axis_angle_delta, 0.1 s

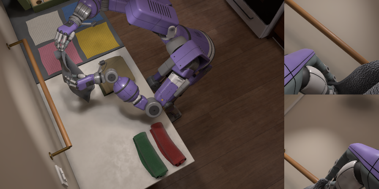R 642 -84 1284, 64 46 -61, 51 34 79, 0, tips 14 39 125, 20 55 126, 4 53 128, -13 47 122. L 676 -10 1149, 62 -77 -16, -78 -59 -22, 0, tips 13 -40 125, 22 -53 126, 4 -50 127, -13 -47 122. Base. Camera 666 801 2415, -20 -39 -90, -89 46 0

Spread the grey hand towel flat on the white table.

right position: -0.2 -0.1 -0.2; rotation: -0.05 0.08 -1.00 0.5; gripper: 0.0; thumb: 0.6 4.2 -2.5; index: -0.1 -2.6 -1.3; middle: 0.2 -1.9 -1.1; ring: 0.0 0.1 0.0
left position: -0.4 1.4 0.7; rotation: 0.95 -0.23 0.20 7.5; thumb: 0.7 -4.4 -2.6; index: -0.4 2.4 -1.3; middle: 0.1 1.5 -0.9; ring: 0.0 0.0 0.0
